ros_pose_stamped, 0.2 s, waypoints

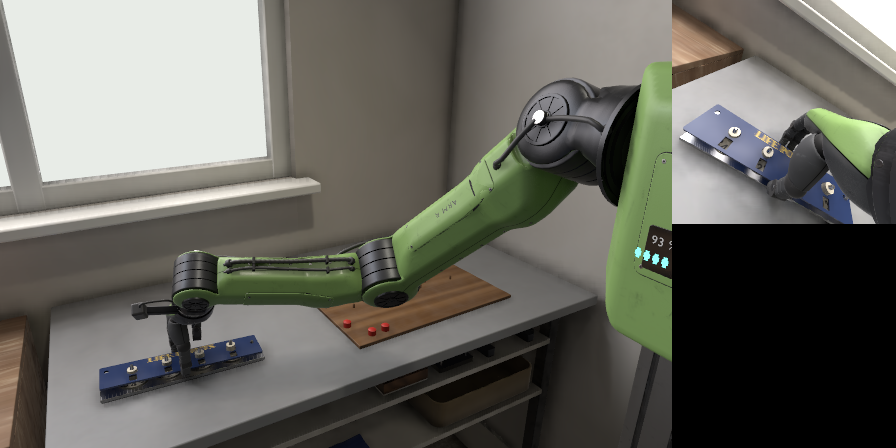R 495 -555 28, 6 -1 -100, 3 -100 2, 55, tips 15 11 124, 23 81 126, 6 81 125, -10 38 61. Base. Camera 527 223 538, -36 -87 -34, -92 39 -1
pose: {position: {x: 0.4946, y: -0.5545, z: 0.0279}, orientation: {x: 0.999, y: 0.013, z: 0.030, w: 0.007}}
gripper: {position: 0.0547}
thumb: {thumb_x: 0.0154, thumb_y: 0.0112, thumb_z: 0.1242}
index: {index_x: 0.0233, index_y: 0.0808, index_z: 0.1256}
middle: {middle_x: 0.0063, middle_y: 0.0810, middle_z: 0.1252}
ring: {ring_x: -0.0099, ring_y: 0.0382, ring_z: 0.0612}
base: {forward: 0.0000, left: 0.0000, turn_left: 0.000}

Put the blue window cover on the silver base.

pose: {position: {x: 0.4948, y: -0.5547, z: 0.0247}, orientation: {x: 0.999, y: 0.013, z: 0.034, w: 0.008}}
gripper: {position: 0.0402}
thumb: {thumb_x: 0.0159, thumb_y: 0.0220, thumb_z: 0.1234}
index: {index_x: 0.0228, index_y: 0.0754, index_z: 0.1253}
middle: {middle_x: 0.0063, middle_y: 0.0759, middle_z: 0.1244}
ring: {ring_x: -0.0099, ring_y: 0.0385, ring_z: 0.0609}
